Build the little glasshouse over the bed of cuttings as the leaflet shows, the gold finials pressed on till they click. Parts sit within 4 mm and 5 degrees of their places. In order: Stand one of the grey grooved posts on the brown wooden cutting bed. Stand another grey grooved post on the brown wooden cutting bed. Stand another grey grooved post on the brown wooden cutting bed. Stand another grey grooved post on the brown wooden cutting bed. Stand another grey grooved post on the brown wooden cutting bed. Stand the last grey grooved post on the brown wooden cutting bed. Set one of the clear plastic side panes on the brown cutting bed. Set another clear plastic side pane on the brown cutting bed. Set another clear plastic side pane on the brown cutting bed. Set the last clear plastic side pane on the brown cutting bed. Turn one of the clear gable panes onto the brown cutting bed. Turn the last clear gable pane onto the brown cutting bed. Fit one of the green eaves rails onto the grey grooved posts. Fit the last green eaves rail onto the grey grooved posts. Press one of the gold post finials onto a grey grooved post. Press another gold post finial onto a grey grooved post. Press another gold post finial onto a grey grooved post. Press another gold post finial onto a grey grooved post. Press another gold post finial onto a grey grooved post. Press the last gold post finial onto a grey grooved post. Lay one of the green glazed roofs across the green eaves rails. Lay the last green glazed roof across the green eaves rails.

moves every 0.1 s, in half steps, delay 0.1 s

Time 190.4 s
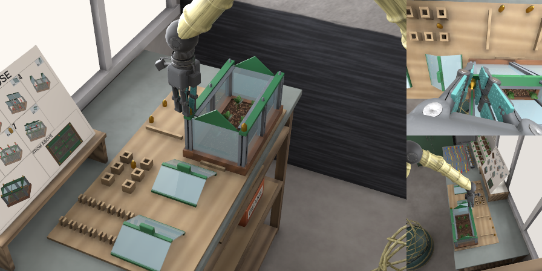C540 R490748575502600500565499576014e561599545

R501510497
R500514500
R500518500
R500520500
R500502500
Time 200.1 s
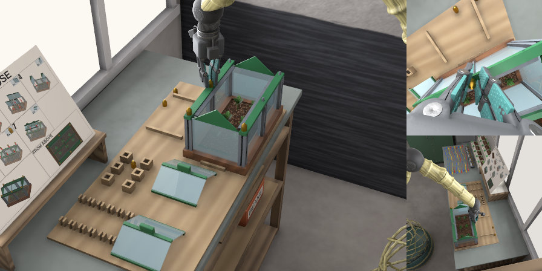C540 R507748610502600498594499534015e566598563

hold
hold
hold
hold
hold
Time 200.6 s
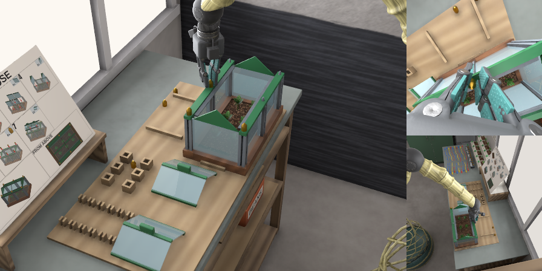C540 R507748610502600498594499534015e566598563

R500500500502500499510
hold
hold
hold
R502500499
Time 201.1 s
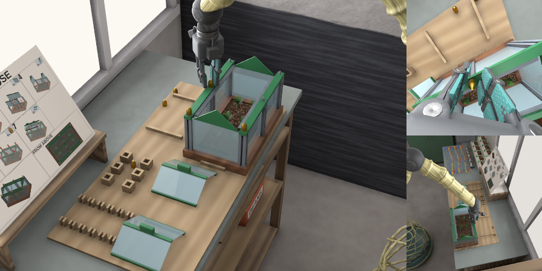C540 R507748610502600499594498534025e565598562

hold
hold
hold
R500482500
R500464500
R497448499501502502500
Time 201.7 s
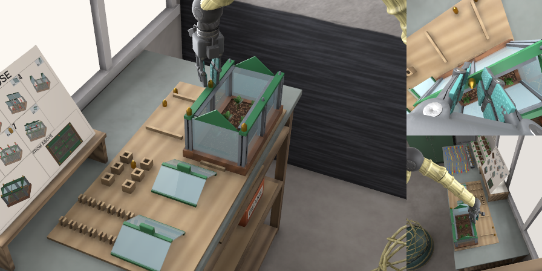C540 R507746610502600499594498534025e566597562

R492444503500504500500
R477462513500510500500
R462492526500516500500
R443526537500522500500
R434548542500526500500
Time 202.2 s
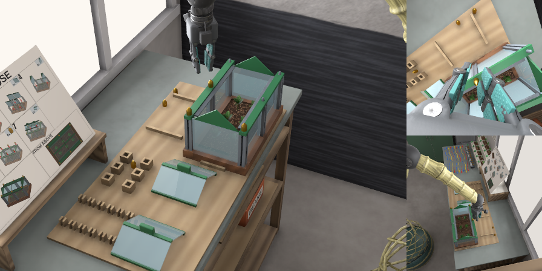C540 R500738614502600499597499525025e567595559

R433560543500526500500
R434564542501526502500
R436566541501526502500
R438568540501526502500
R439572539501526502500
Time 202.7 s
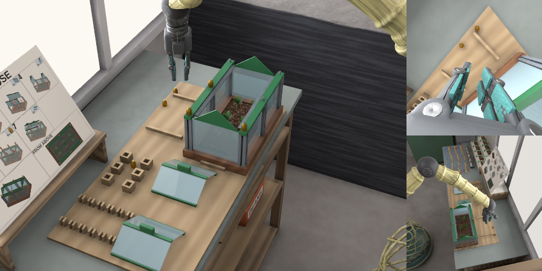C540 R482754626502600499600498501025e550616564

R444576536501524502500
R454580529501518502500
R466580521501514502500
R481564511
R493544505499504503500
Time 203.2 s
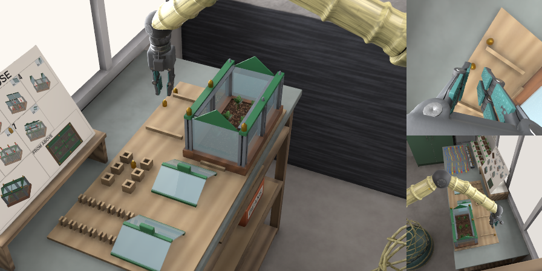C540 R470775634503600499598497483025e538640570

R500520500
R502504499501500502500
hold
hold
R502512499
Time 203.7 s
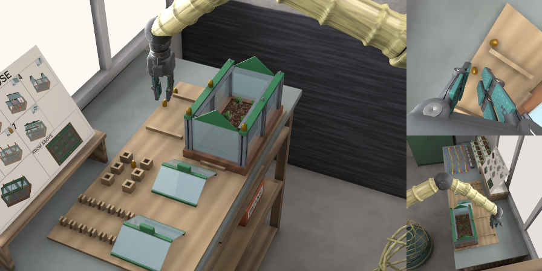C540 R470779635502600499598498482025e537645571

R502524499501500502500
R502532499
R502530499
R502526499
R500518500
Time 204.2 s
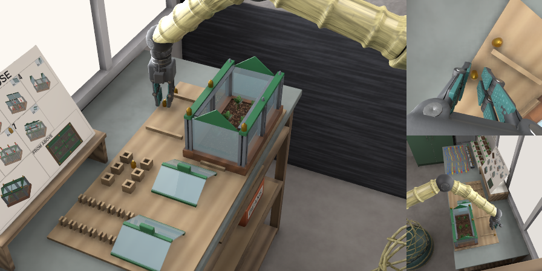C540 R470786635502600500598498482025e536649572

hold
hold
R502498499498500501475
hold
R500500500500500500500
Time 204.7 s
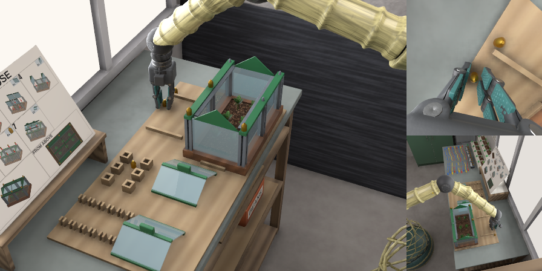C540 R470788635501600499598499482019e536651573

R499498498
R501498497
hold
hold
hold
R500484500
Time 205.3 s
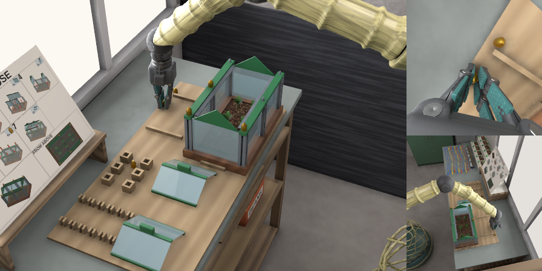C540 R470788635501600499598499482010e536650573

R503464501
R514440500500502500500
R529424500500504500500
R546416503500506500500
R562416506501508497500
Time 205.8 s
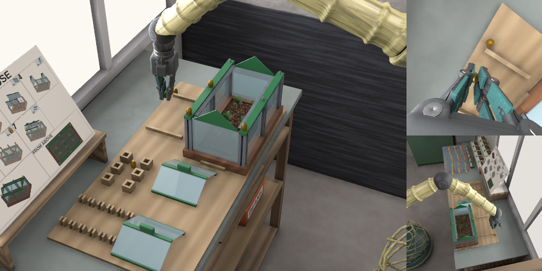C540 R473777635501600499598499481010e539640572

R573422508501510497500
R579426506501510497500
R584430506499512498500
R586432509499512498500e545428484
R586434509501512497500e545434484
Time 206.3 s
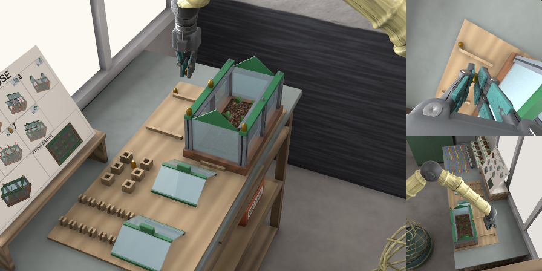C540 R492756637500600499596499472010e551618569

R585434507501512497500e548436485
R588438508499512498500e549440486
R588446508499512498500e547446487
R575470507501510497500e535462495
R559496506501508497500e521480503
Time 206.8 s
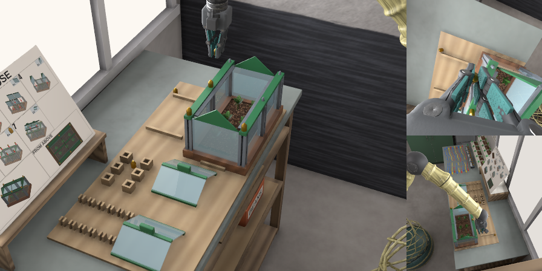C540 R515740639500600499592499461010e565600566

R537520504e504500509
R516532502
R504522499
hold
hold
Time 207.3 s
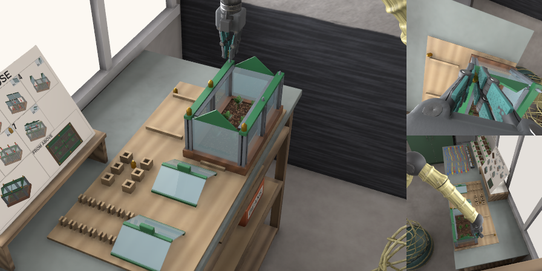C540 R524743640502600499591498458010e567599568

hold
hold
R498504501500502500500
R500506500
R499508498
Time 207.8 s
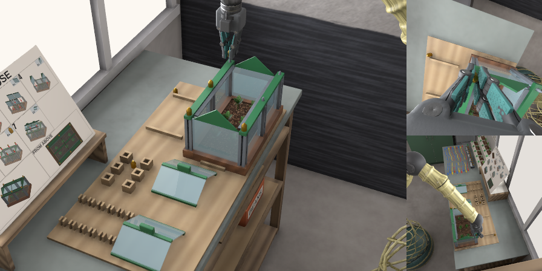C540 R524743640501600499591498458010e566599568

R499510498
R500510500
R500510500
R502510499
R502508499
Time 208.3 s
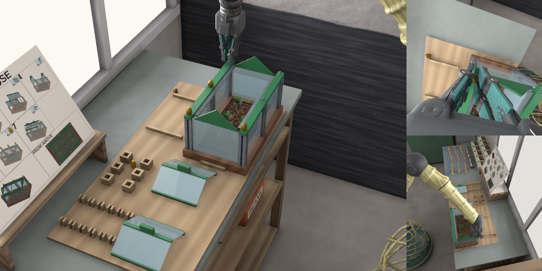C540 R524746640501600499590498457010e565600570

R501508497
R501508497
R500508500
R500508500
R502512499
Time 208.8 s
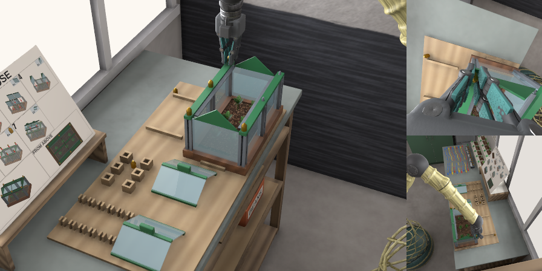C540 R524748640501600499590498457010e565602570

R500516500
R500518500
R500520500
R498502501
R500502500
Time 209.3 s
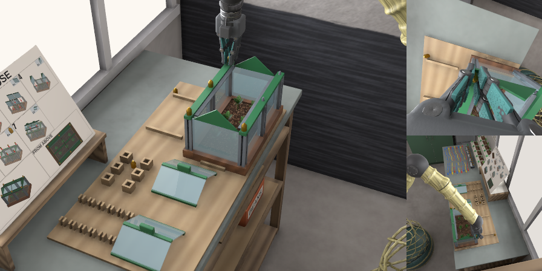C540 R524749640501600499590499457010e564602571

R500502500
hold
hold
hold
R500500500
hold
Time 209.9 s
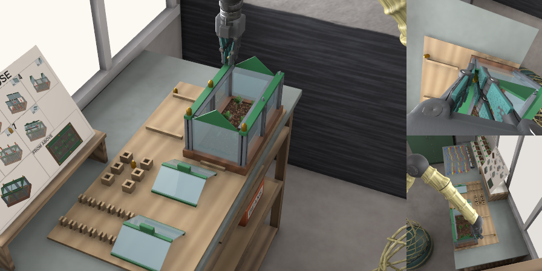C540 R524749640501600499590498457010e565602571

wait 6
R500500500500500500514
hold
hold
R501498497
hold
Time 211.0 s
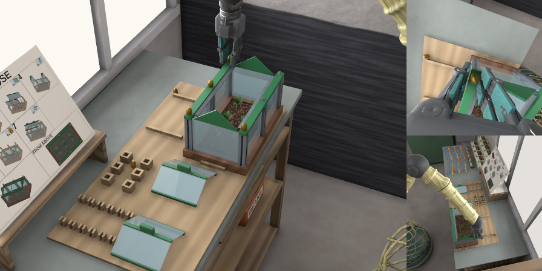C540 R524749640501600499590498457024e565602571

hold
hold
R502484499
R501464497
R497446499
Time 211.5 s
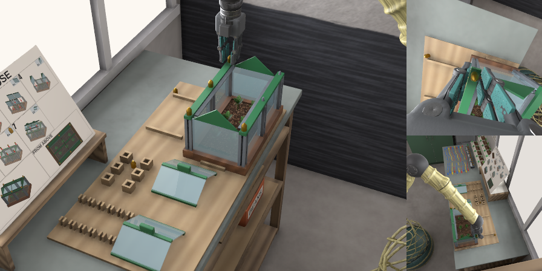C540 R524746640501600499590498457024e565601570

R491442501
R471462508500496500500
R451492514500492500500
R433526522500488500500
R423548526500486500500
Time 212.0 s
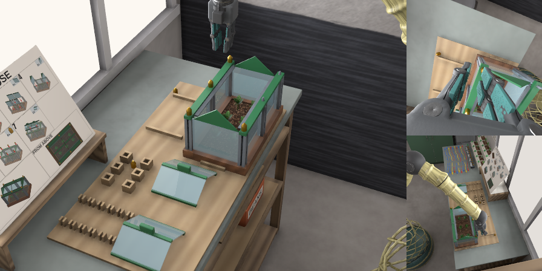C540 R516738642501600499592498461024e566599567

R421560527500486500500
R420564525500486500500
R422564524501488502500
R424566523501488502500
R425570522501488502500
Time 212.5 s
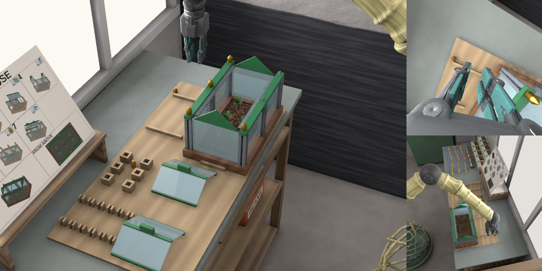C540 R495754650503600499596497473024e553618576

R431576520499488503500
R444580517499490503500
R459580514501492502500
R476564507
R491544501
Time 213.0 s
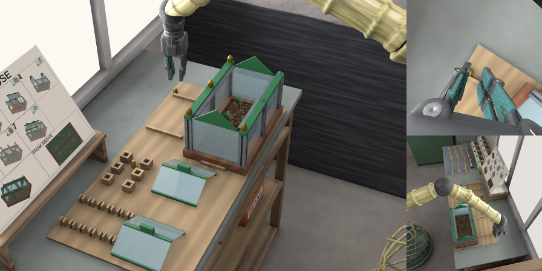C540 R479775655503600499598497482024e543642584

R500520500501500504500
R502506499
hold
hold
hold
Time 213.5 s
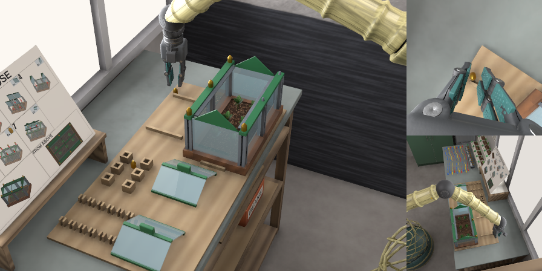C540 R479779655501600499598498482024e542647586

hold
R501496497
hold
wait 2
R503510501
R504522502502498499500
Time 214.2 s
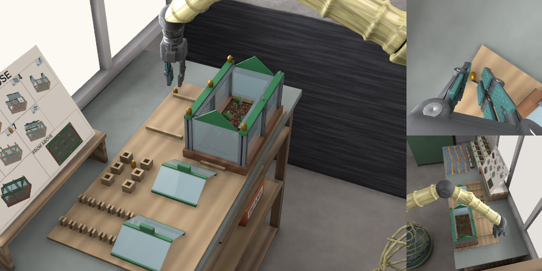C540 R479779655501600499598499482024e542646586

R501532502
R499532498500500500500
R502526499
R503516501
R502506499
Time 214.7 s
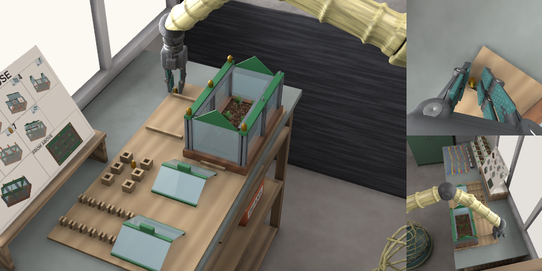C540 R479787655502600499598498483024e541652587

hold
hold
R500498500500500500476
hold
hold
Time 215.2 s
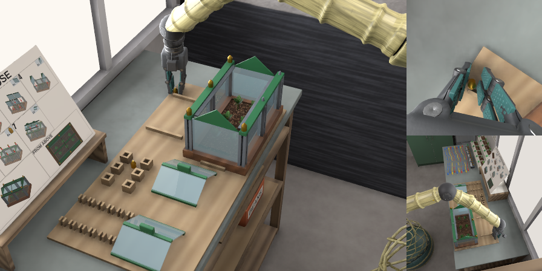C540 R479788655502600499598498482018e540653587

R501498497
hold
hold
hold
R500482500
R502460499
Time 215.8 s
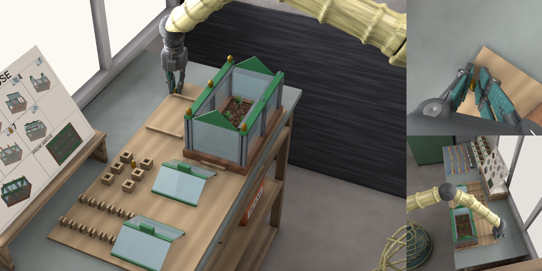C540 R479788655502600499598498482015e540653587

R503432498
R509412496
R525400490500502500500
R545400484499504498500
R562408477499506498500
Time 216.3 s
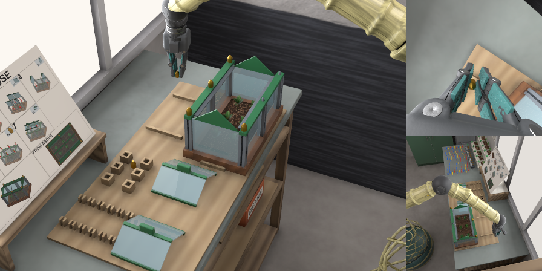C540 R483767654501600499598499481015e545638584

R576418473501506497500e538408460
R585428469501508497500
R588434466499508498500
R594442467499508498500
R597448468501508497500
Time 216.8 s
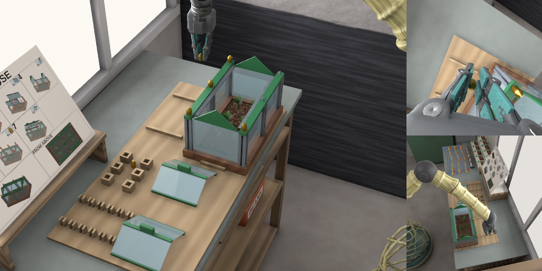C540 R504747646501600499597499475015e558612575

R599452464501510497500
R598456462499510498500
R602460465499508498500
R604464465499508498500
R605470462499510498500
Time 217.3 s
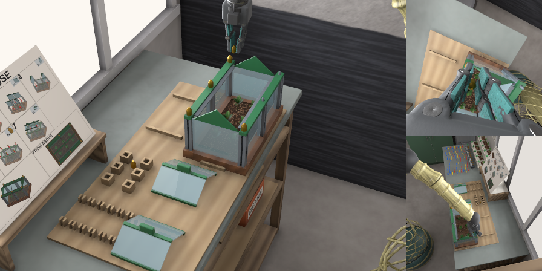C540 R531735637500600499595499467015e574592567

R605474462501510497500
R605488462501510497500
R601506463499508498500
R580532472499506498500
R557550481499506498500
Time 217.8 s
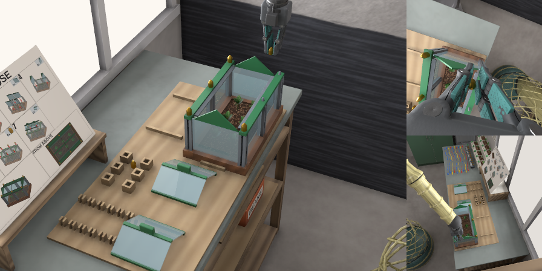C540 R558732627500600499591500460015e589579561

R531556489
R511546495
R503526498
hold
R502498499
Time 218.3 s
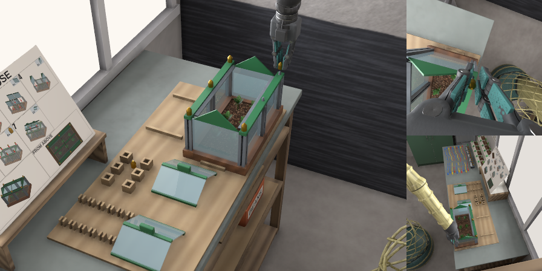C540 R564743625501600498591498458015e589582568

R502498499
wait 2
R500500500
R500500500
hold
R500500500
